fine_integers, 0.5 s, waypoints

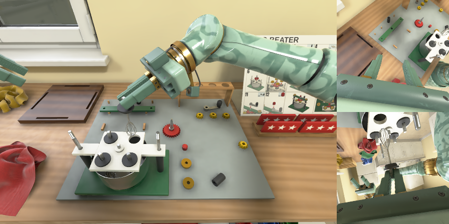R 445 86 1086, -44 80 -41, -87 -49 0, 9. L 540 366 1090, 30 -53 -79, -87 -48 0, 50. Base. Head 0 42. Camera 193 0 1280, 74 0 -67, 0 -100 0
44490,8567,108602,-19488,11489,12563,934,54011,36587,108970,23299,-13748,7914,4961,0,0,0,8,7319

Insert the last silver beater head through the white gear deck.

44833,8305,103341,-19693,11424,12622,0,54043,36611,108923,23298,-13744,7908,4961,1,12,1,10,7319
